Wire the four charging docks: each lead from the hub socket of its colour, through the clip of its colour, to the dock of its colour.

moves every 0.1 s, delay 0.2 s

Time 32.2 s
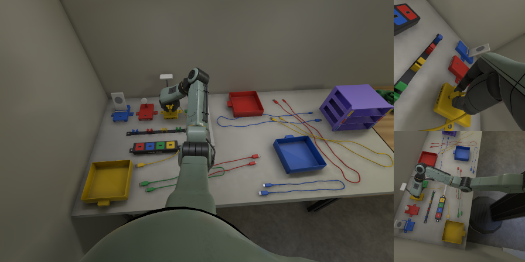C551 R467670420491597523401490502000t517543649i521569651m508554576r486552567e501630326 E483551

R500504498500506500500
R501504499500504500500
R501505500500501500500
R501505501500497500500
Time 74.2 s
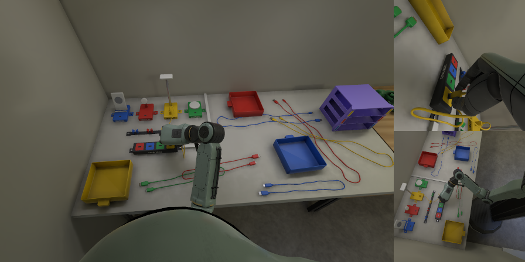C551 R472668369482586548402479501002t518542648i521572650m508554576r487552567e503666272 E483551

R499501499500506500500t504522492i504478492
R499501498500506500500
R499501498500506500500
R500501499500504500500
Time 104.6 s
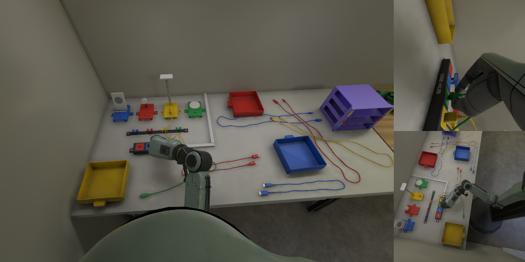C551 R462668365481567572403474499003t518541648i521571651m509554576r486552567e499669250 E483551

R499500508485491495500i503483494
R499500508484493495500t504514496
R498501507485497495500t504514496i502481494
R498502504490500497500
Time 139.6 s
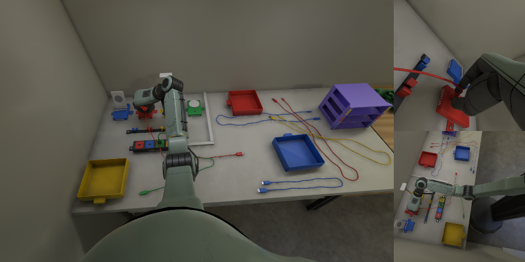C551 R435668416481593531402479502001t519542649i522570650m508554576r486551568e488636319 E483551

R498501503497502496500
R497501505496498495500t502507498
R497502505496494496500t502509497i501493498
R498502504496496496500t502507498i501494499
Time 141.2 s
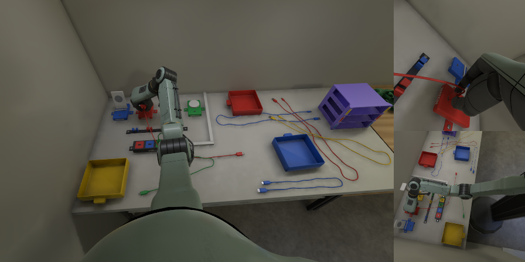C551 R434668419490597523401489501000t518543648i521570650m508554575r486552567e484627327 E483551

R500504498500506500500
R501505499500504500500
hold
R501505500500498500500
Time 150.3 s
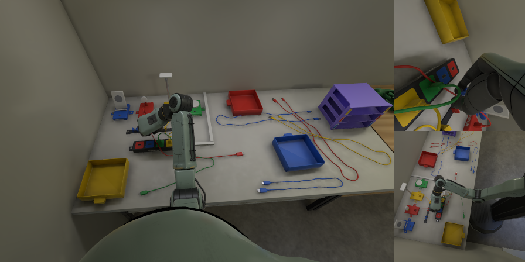C551 R449670382480589541407497462000t520544649i522568650m508553589r486548580e494654297 E483551

Rt500505500i501495500
Rt500506500i501494499
Rt500507499i501494498
Rt499508499i500496499
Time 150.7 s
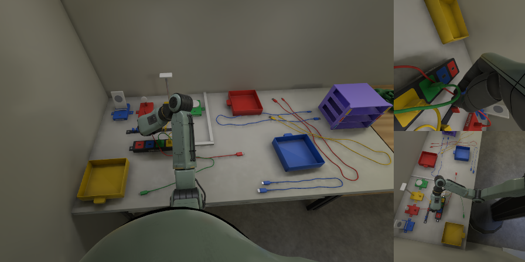C551 R449670382480589541407497462000t520546650i522565651m508553589r486548580e494654297 E483551

Rt500508497i501492498r500500499
Rt501512496i502487496m500500496r500500497
R499499502500502499500t501515495i503484495r500500496
R496498504499505499500t501515495m500500496
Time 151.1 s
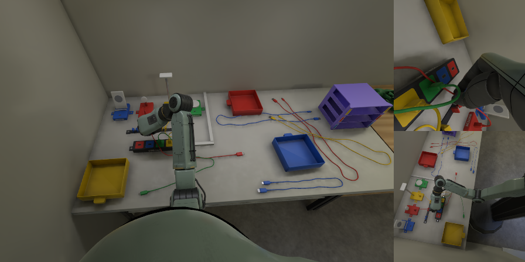C551 R449670382480589541407497462000t520548650i522565651m508553589r486548579e494654297 E483551

R494498507497510499500m500500496r500500497
R492499509496513498500i502486495m500500496r500500497
R491500510495515498500t500515495m500500496r500500497
R491501511495515499500m500500496r500501497
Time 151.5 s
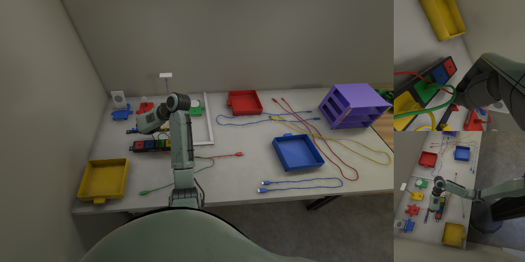C551 R447669384486591539404497473000t520548650i523563651m508553583r486548575e492654298 E483551

R492502510496513499500m500500496r500501497
R494503507497510499500m500500497r500501497
R497501504499506500500m500501497r500501497
R499500501
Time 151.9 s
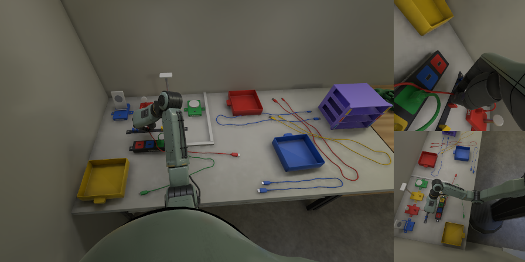C551 R444670388496594534400498494000t520549650i523563651m508553578r486549571e489653300 E483551

Rr500501498
Rr500502499
hold
R500502500
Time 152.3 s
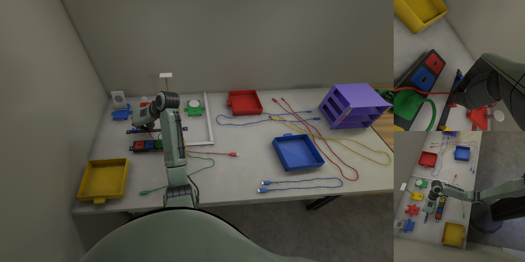C551 R443670389497594534400498497000t520549650i523563651m508554576r486551568e489653299 E483551

R500505500
R500508499
R500510499
R500509500
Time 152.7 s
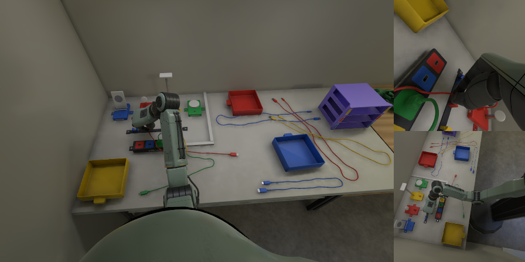C551 R443672389497594534400498497000t520549650i523563651m508554576r486552568e489653298 E483551

R499507500
R500506500
R501505500
R501504500
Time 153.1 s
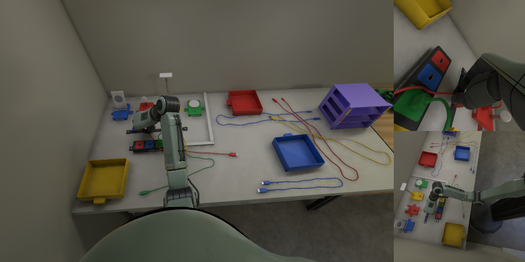C551 R443676389497594534400498497000t520549650i523563651m508554576r486552568e489654297 E483551

R501504500
R501503500
R501502500
R502501500
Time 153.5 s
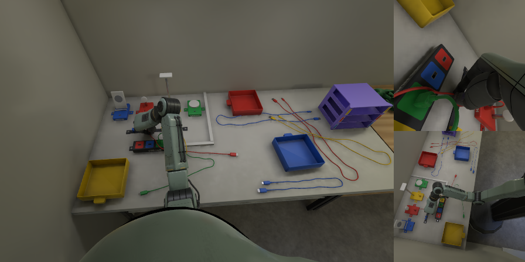C551 R444677389497594534400498497000t520549650i523563651m508554576r486552568e489655297 E483551

R503501501t500513496i501487496
R503501501t500511497i501490497
hold
Rt501512496i502488496
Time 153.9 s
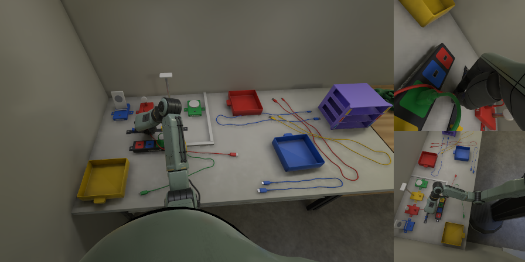C551 R444678389497594534400498497000t520549650i522563651m508554576r486552568e490655297 E483551

Rt501513495i502487495
Rt501515495i503485495
R499500500497500500500
R498500501492500499500
R497500503487500499500t500515495i501486495
R497500504484500500500
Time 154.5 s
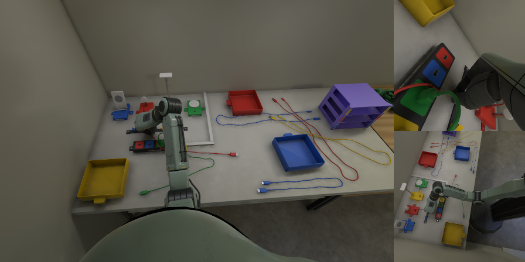C551 R444677389498595531400498497000t521549650i524563651m508554576r486552568e489653300 E483551

R497501504483500500500
R498501504484500500500t501512496i502488496
R501501503489500500500
R503501501495500500500t501514496i502487496
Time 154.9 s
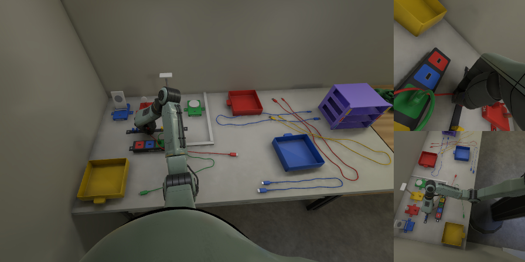C551 R443678390499600507400499497000t520549650i522563650m508554576r486552568e488644312 E483551

R504501500t501515495i502486495
R504501500
Rt501513495i502487495
Rt501514495i503485495
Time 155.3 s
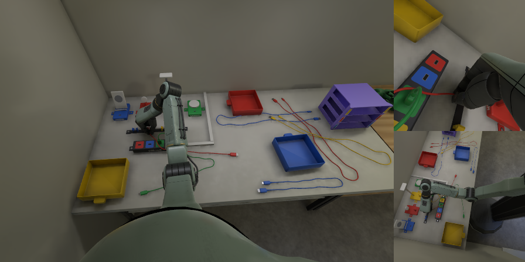C551 R444678390499600500400499498000t520550650i522563651m508554576r486552568e488642314 E483551

hold
hold
hold
Rt500510497i501491497m500500502r500499501
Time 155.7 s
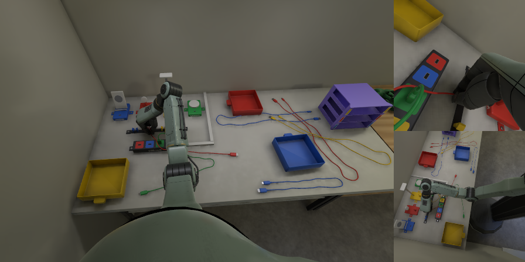C551 R445678390499600500400499498000t521549650i523563651m508554576r486552568e488642314 E483551

Rt499496499i498507501m500499507r500498505
Rt499482499i498514499m500499510r500496509
Rt499479500i496524501m500501509r500498507
Rt500482499i496525498m500500507r500499507
Rt500492499i497519497m500500503
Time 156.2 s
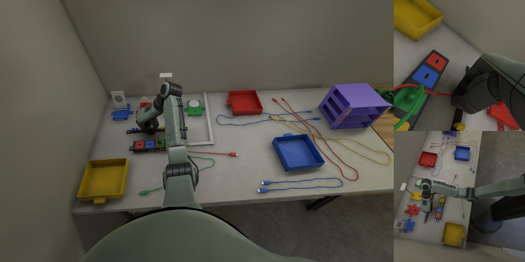C551 R445678390499600500400499498009t519535649i522573651m508553585r486548575e488642314 E483551

Ri498511497r500500503
R500500500i500498500m500500501
Ri500493502
Rt500501501i501492502
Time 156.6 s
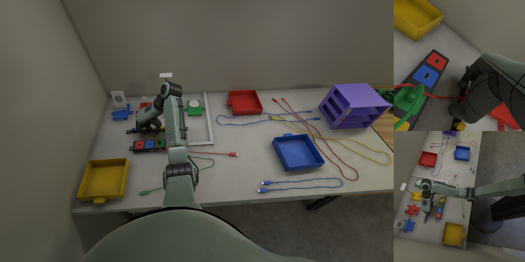C551 R445678390499600500400499498026t519527648i519591648m508553589r486549579e488642313 E483551

hold
hold
hold
Rt500501500
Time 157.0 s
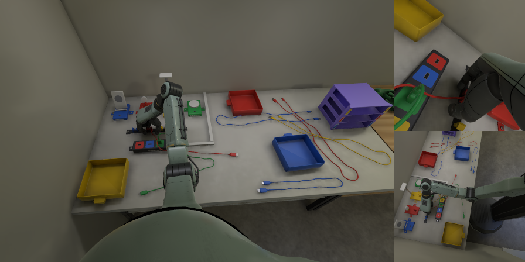C551 R445678390499600500400499498021t519528649i520584650m508553589r486549580e488642313 E483551

R500499500
R500497499
R500493499
R500489498
R500483497501500500500
R500480495503501500500
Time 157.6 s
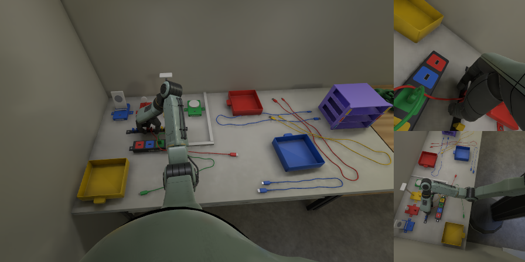C551 R445676389499600500400499498021t519528649i520584650m508553589r486549580e488642313 E483551

R500478494507502500500
R500477492511503500500
R500477491513504500500
R500478491514504500500
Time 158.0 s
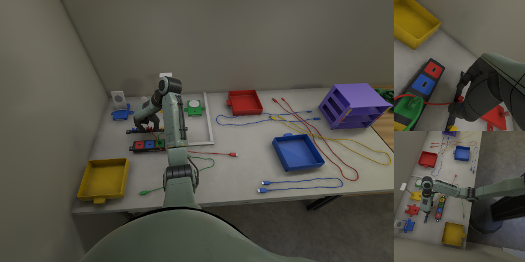C551 R445666387499600509400499500021t519528649i520584650m508553589r486549580e488645309 E483551

R501482492512504499500
R500487494509503499500
R500493497505501500500
hold
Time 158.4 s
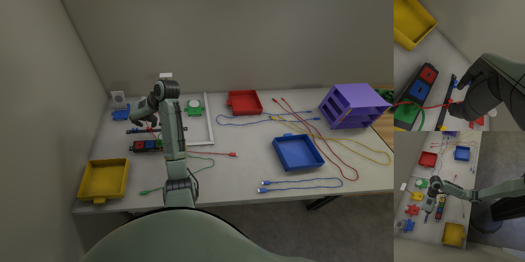C551 R445657385501596528400499506021t519528649i520584650m508553589r486549580e488651302 E483551

hold
hold
R500499490501505500500t500501500i500498500
R500499479502510500500t500505500i500495500
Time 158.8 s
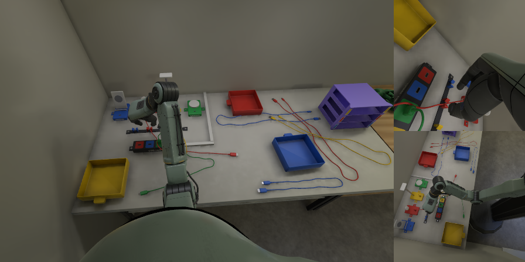C551 R445656384500595531400498506021t519528649i520584650m508553589r486549580e488651302 E483551

R500500467503515500500t500506500i500494500
R500501459503519499500t500502499i500497499
R500503455503521499500t500506499i501493499m500500499r500500499
R499504455504522498500t500500499i500499500m499500500r500500501
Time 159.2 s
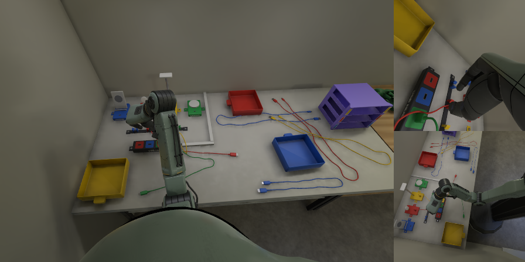C551 R446656373506594533403498524014t520533649i520579650m508553589r486549580e488660287 E483551

R499505455504521498500t500504499i500496499m500500499r500500499
R500506456503521498500t500499501i500502501m500500501r500500501
R500507458502520498500i500502500
R499508460502519497500
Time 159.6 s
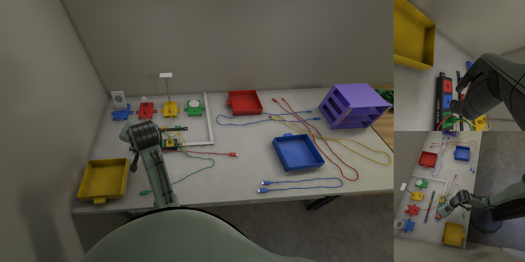C551 R446657353519592535416497555009t520536648i521575649m508553589r486549579e489667265 E483551

R500509462502519497500
R500509464502518497500
R500510464502518497500
R500512464501518497500
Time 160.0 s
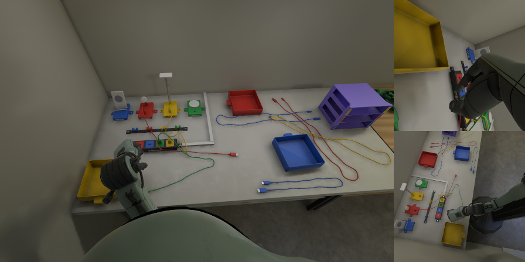C551 R447661335532590530436497577012t520534649i521577650m508553590r486549580e493669251 E483551

R500512465501517497500
R500510471501515497500
R500508479500511498500
R499505490499505499500
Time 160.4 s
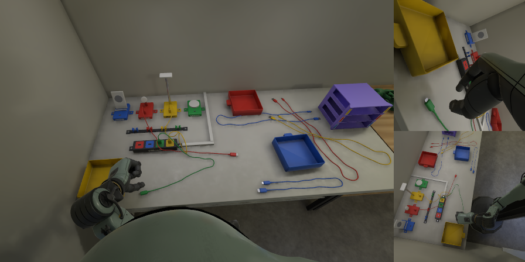C551 R448665319543587524459496591012t520534649i521577650m508553590r486549580e497669246 E483551

R499502498499502499500
hold
R500500500
R500501500500500499500
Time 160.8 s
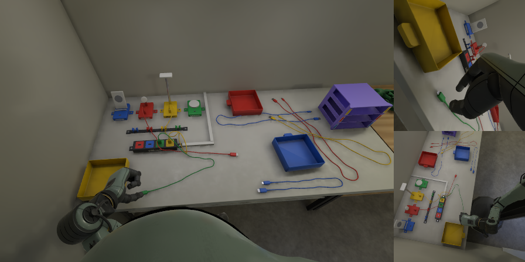C551 R448667315546587520466496594012t520534649i521577650m508553590r486549580e496669246 E483551

R500504500501500496500
R500507501502502492500
R501511501504503487500
R501514501506504484500
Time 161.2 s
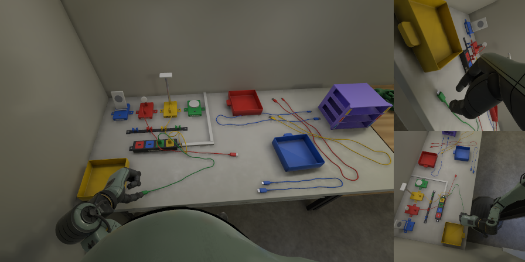C551 R448668315550584521466497594012t520534649i521577650m508553590r486549580e496669246 E483551

R501514501506504484500
R501514501505504486500
R501516501503502491500
R500516501502501495500
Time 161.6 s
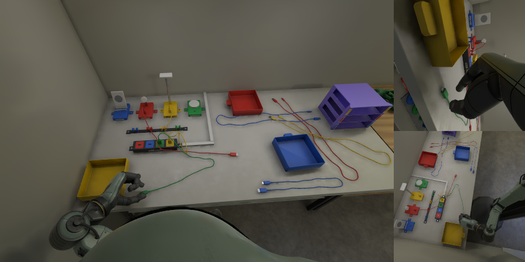C551 R450673316569568524471496596012t520534649i521577650m508553590r486549580e494669247 E483551

R500513500
R500508500
R501505500
hold
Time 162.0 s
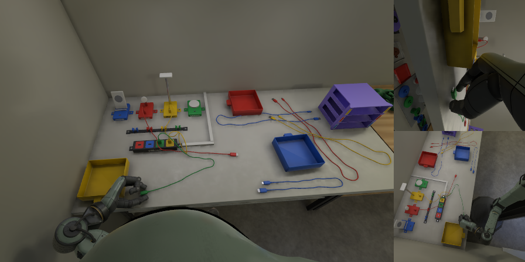C551 R450679316574563524473495596011t517535649i521577650m508553590r486549580e495669246 E483551

Rt504499500
Rt505499500i500500501
Rt504503500
Rt503505500i500497500
Ri501495500
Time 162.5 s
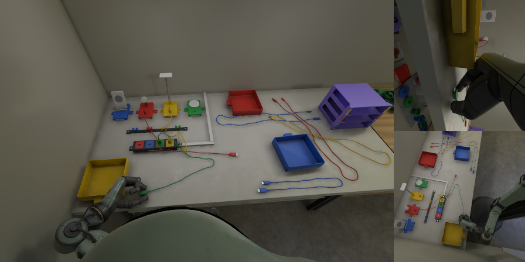C551 R450679316574563525473494596011t517535648i521577650m508553590r486549580e495669246 E483551

Rt503505500i501494500
Rt503505500i501494500
Ri501493499
R501504500t502505500i501492499
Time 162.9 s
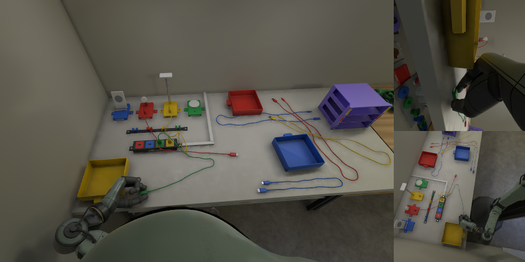C551 R449679316574563525473494596005t517540649i521574651m508553590r486549580e495669246 E483551

hold
R501504500498500500500t502505500i501492499
Rt502504499i501493498m500500499r500500499
Rt502509497i502487496m500500496r500500497
